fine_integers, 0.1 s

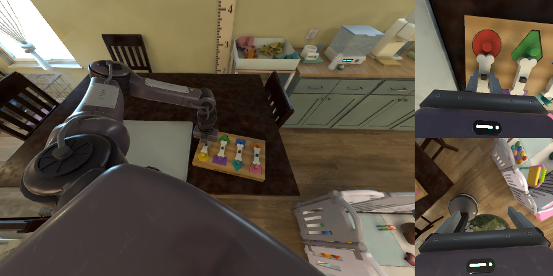R 430 -409 301, 0 0 -100, 0 -100 0, 110. L 431 269 49, 0 0 -100, 35 -94 0, 24. Base. Head 35 55. Camera 115 41 669, 47 33 -82, 57 -82 0
43047,-40867,30083,-31405,-1,31,11000,43129,26896,4935,-30913,-5568,0,2350,0,0,0,6053,9601

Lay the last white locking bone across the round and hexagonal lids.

43039,-40864,30084,-31407,1,14,11000,43100,26907,4980,-30903,-5570,2,5950,1,-11,-4,6035,9601
